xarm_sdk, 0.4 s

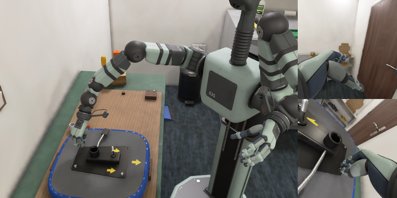R 635 -296 108, 1 -2 -100, 87 49 0, 2, tips 13 31 104, 21 44 106, 5 46 105, -8 35 50. L 433 310 469, 75 -47 -47, -61 -76 -23, 81, tips 13 10 103, 18 -89 104, 3 -89 105, -11 -90 102. Base. Camera 944 594 992, -49 -65 -58, -81 59 2
right.set_servo_cartesian([634.9, -296.5, 108.2, 179.9, 1.2, 119.6])
right.set_gripper_position(18)
right.move_thumb(12.8, 30.7, 104.5)
right.move_index(20.9, 43.6, 106.0)
right.move_middle(5.3, 46.5, 105.1)
right.move_ring(-8.2, 34.6, 50.3)
left.set_servo_cartesian([433.2, 309.8, 469.2, -154.3, -58.3, -61.4])
left.set_gripper_position(850)
left.move_thumb(12.6, 10.3, 103.3)
left.move_index(17.8, -89.0, 104.3)
left.move_middle(3.3, -89.5, 105.3)
left.move_ring(-10.6, -90.1, 102.1)
base.move(0.0, 0.0, 0.0)

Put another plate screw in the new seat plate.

right.set_servo_cartesian([638.3, -298.2, 98.7, 179.9, 1.2, 119.7])
right.set_gripper_position(0)
right.move_thumb(13.8, 37.6, 102.5)
right.move_index(19.8, 40.4, 104.8)
right.move_middle(5.1, 43.8, 103.6)
right.move_ring(-8.3, 34.6, 50.3)
left.set_servo_cartesian([433.6, 309.8, 469.0, -154.2, -58.3, -61.4])
base.move(-0.1, -0.1, 0.0)
